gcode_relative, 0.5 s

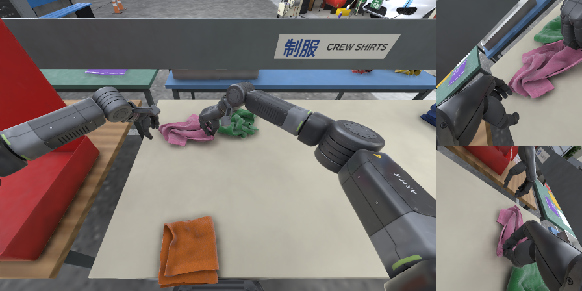R 597 35 872, 7 -1 -100, 30 95 2, 0, tips 13 38 124, 22 51 126, 8 51 125, -13 47 122, -28 49 109. L 586 257 891, 0 0 -100, -100 9 0, 43, tips 15 -18 124, 21 -75 125, 4 -76 125, -12 -76 121, -28 -77 109. Base. Head 0 45. Camera 105 2 1354, 66 0 -75, 0 -100 0

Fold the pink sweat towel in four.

T2 G91 G1 X4.3 Y-43.0 Z-12.5 A-0.1 B-2.3 C-2.1 S28.2
T2 M100 (thumb) -0.5 -2.6 0.8
T2 M100 (index) 0.0 1.3 0.0
T2 M100 (middle) 0.0 2.4 0.5
T2 M100 (ring) 0.0 2.0 0.0
